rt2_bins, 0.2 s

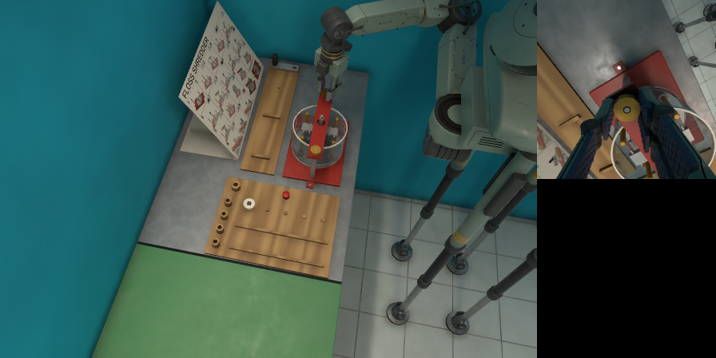R 570 -176 958, 0 0 -100, -85 52 0, 28. Base. Camera 534 832 2009, 11 -52 -84, -98 -21 0

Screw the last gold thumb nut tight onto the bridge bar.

0 128 128 128 128 128 106 165 128 128 128
